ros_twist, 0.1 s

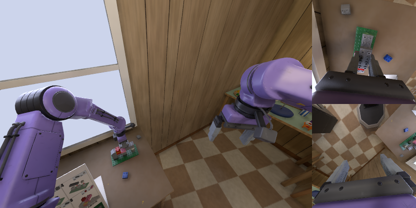R 373 -201 489, 0 0 -100, 0 100 0, 94. L 502 283 137, 0 0 -100, -83 -56 0, 30. Base. Camera 136 11 794, 78 10 -61, 13 -99 0

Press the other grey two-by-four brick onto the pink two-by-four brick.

right_twist: {linear: {x: 0.000, y: 0.000, z: 0.000}, angular: {x: 0.00, y: 0.00, z: 0.00}}
right_gripper: {position: 0.094}
left_twist: {linear: {x: 0.003, y: 0.005, z: -0.002}, angular: {x: 0.00, y: 0.00, z: 0.00}}
left_gripper: {position: 0.020}
cmd_vel: {linear: {x: 0.000, y: 0.000}, angular: {z: 0.00}}
